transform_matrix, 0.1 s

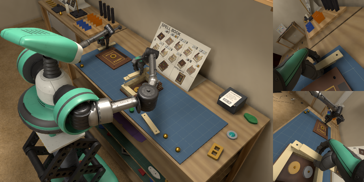R 557 32 120, 0 0 -100, 13 99 0, 24, tips 15 27 124, 24 66 125, 7 66 125, -10 41 62, -22 40 56. L 625 517 27, -1 1 -100, 0 -100 -1, 24, tips 15 -27 124, 24 -66 125, 7 -66 125, -10 -40 62, -21 -39 56. Base. Camera -193 -859 1081, 46 56 -70, 77 -63 0
right matrix: -0.992 0.130 0.003 0.557 0.130 0.992 0.004 0.032 -0.002 0.004 -1.000 0.120; gripper: 0.024; thumb: 0.015 0.027 0.124; index: 0.024 0.066 0.125; middle: 0.007 0.066 0.125; ring: -0.010 0.041 0.062; little: -0.022 0.040 0.056
left matrix: 1.000 0.001 -0.005 0.625 0.001 -1.000 0.006 0.517 -0.005 -0.006 -1.000 0.027; gripper: 0.024; thumb: 0.015 -0.027 0.124; index: 0.024 -0.066 0.125; middle: 0.007 -0.066 0.125; ring: -0.010 -0.040 0.062; little: -0.021 -0.039 0.056
base: 0.000 0.000 0.000

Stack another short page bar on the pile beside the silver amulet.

right matrix: -1.000 0.017 -0.005 0.545 0.017 1.000 0.009 0.049 0.005 0.009 -1.000 0.112; gripper: 0.009; thumb: 0.015 0.030 0.123; index: 0.023 0.064 0.124; middle: 0.007 0.065 0.124; ring: -0.011 0.041 0.062; little: -0.021 0.040 0.055
left matrix: 1.000 0.001 -0.005 0.625 0.001 -1.000 0.006 0.517 -0.005 -0.006 -1.000 0.026; gripper: 0.009; thumb: 0.016 -0.031 0.123; index: 0.024 -0.065 0.125; middle: 0.006 -0.064 0.125; ring: -0.010 -0.040 0.063
